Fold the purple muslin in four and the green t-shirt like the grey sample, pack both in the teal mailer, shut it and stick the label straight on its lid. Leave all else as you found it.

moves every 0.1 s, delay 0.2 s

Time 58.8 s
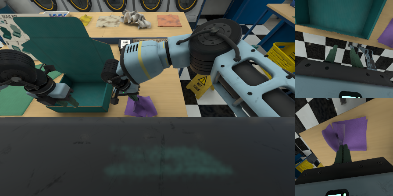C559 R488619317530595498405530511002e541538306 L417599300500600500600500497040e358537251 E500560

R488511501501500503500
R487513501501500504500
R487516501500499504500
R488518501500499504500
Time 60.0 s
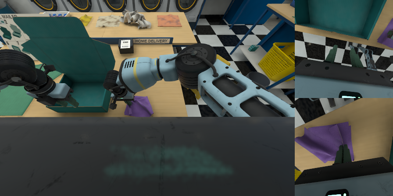C559 R477636319517599499402517509002e536550304 L417599300500600500600500497040e358537251 E500560

hold
R500500500
R500500500500500500510
R500500500500500500505
R499500500500500501500
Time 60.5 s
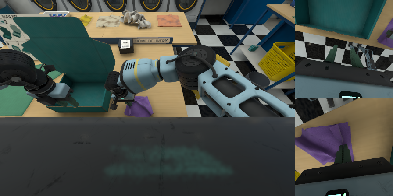C559 R477637318516599499402516509002e537551304 L417599300500600500600500497040e358537251 E500560

hold
R499500500500500501506e499496500
R499500500
R498500500500500500504
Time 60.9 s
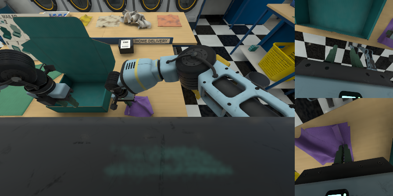C559 R477637318515599499402515509005e537550304 L417599300500600500600500497040e358537251 E500560

R498500499500500501500
R498500500
R498500501500500501500
R498500500500500501500
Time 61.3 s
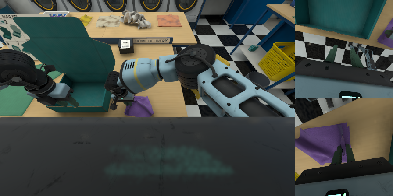C559 R476637318514599499401514509014e536550304 L417600300500600500600500497040e358537251 E500560

R497500500500500502500
R496500500500500502500
R496500500500500502500
R496499500500500502500
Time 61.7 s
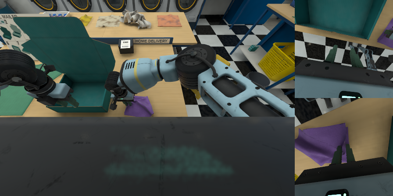C559 R475637319512599500401512509014e537550304 L417600300500600500600500497040e358537251 E500560

R495500500500500503500
R495500500500500503503
R495500500
R495500501500500502500
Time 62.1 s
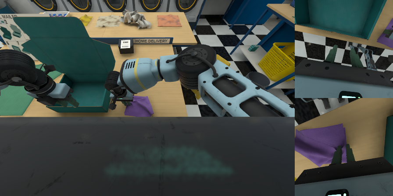C559 R473637319509600500401509509014e537551304 L417600300500600500600500497040e358537251 E500560

R495500500500500502500
R495500500500500502500
R495500500500500502500
R496500500500500502500
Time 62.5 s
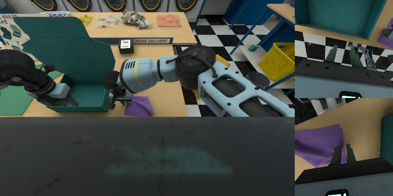C559 R471637319506600500401506509017e537551304 L417600300500600500600500497040e358537251 E500560

R496500500500500502500
R496500500500500502500
R497500500501500503500
R498500500501500502503
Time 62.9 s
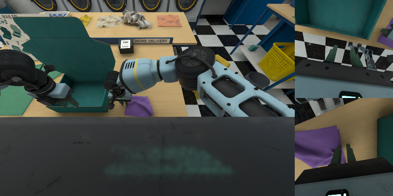C559 R469637319503600500400503509017e536552304 L417600300500600500600500497040e358537251 E500560

R499499500500500501500
R499497500
R499496500
R500494500
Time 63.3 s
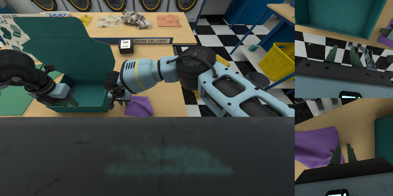C559 R468637319500600500400500509020e537551304 L417600300500600500600500497040e358537251 E500560

R500493499
R500492499500500500504
R499492499
R499492499500500500503
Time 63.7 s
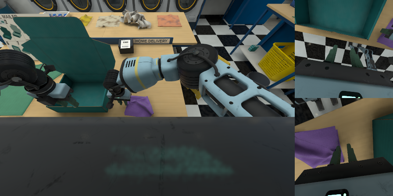C559 R468634319500600500400500509020e537550304 L417600300500600500600500497040e358537251 E500560

R500492499
R502492498
R504492498
R506493498500500500504
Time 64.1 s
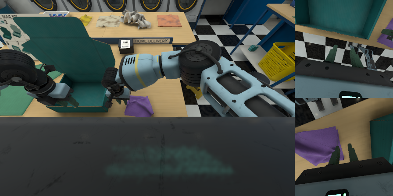C559 R468630318500600500400500509025e539547305 L417600300500600500600500497040e358537251 E500560

R509493498
R511493497
R513492497
R514492497500500500503
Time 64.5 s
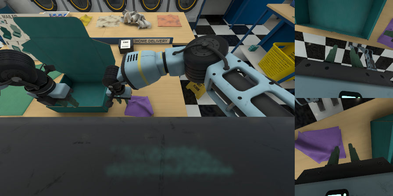C559 R471627317500600500400500509029e543544306 L417600300500600500600500497040e358537251 E500560

R515492496
R512494497
hold
hold
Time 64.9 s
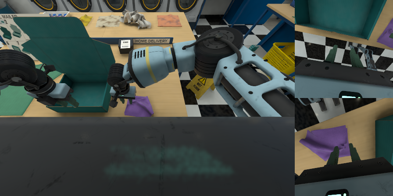C559 R476624316500600501400499509032e548541308 L417600300500600500600500497040e358537251 E500560

hold
R500500500
hold
R503500499500503500500
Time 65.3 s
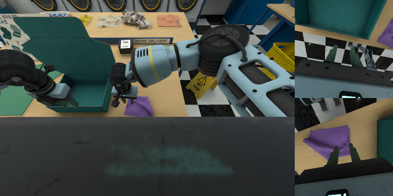C559 R478623315500600501400500509032e549541308 L417600300500600500600500497040e358537251 E500560

R505500497499506500500
R507500496499507500500
R507500496500507500500
R507500496500508500500
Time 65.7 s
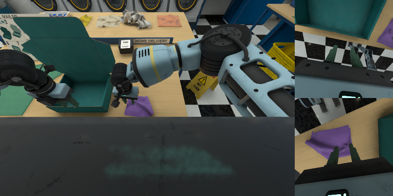C559 R479623315500600500401500515032e550541308 L417600300500600500600500497040e358537251 E500560

R508500495500509500500
R509501495500510499500
R510501495500511499497
R511501494500512500500
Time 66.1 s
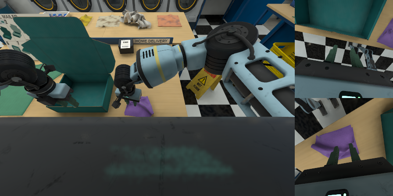C559 R483623312500600500404500529032e554539309 L417600300500600500600500497040e358537251 E500560

R511501493500513500500
R512502493499514500500
R512502493499516500500
R512503492500517500500
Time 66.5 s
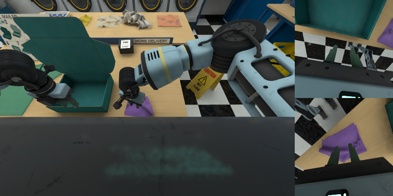C559 R488624309500600500412500547029e558539309 L417600300500600500600500497040e358537251 E500560

R512503492500517500500e509496500
R513503493499518500500e510496500
R512503493499518500497
R511504493500518500500
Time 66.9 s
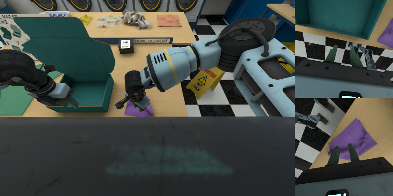C559 R493625306500600500427500569029e562538309 L417600300500600500600500497040e358537251 E500560

R511504493500518500500
R510504493500518500500
R510505493499518500500
R509506494499517500500
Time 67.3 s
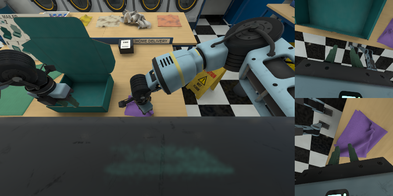C559 R497627303500600500446500584026e565538309 L417600300500600500600500497040e358537251 E500560

R508506494500516500500
R507505495500515500500
R506505496500514500500
R505506496500513500500
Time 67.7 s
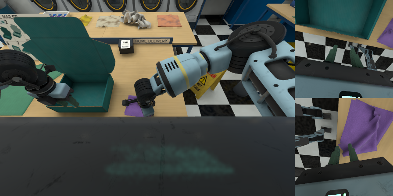C559 R501629301499600500469500595026e569540309 L417600300500600500600500497040e358537251 E500560

R505505496500511500500
R504505497500510500500
R504505497500509500497
R503504498499508500497e500501500
